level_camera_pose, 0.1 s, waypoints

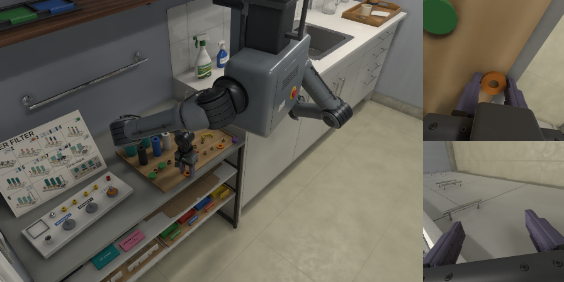R 485 1052 1494, 42 70 58, -37 71 -60, 94. L -115 1100 1063, 1 100 0, 88 0 -48, 39. Base. Camera 1118, 0 65 76, 100 0 0
R621763624542570558463571440094 L471775516501600500588500452039 B500500500

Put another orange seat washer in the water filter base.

R621763623 L471775516500600500587500452032
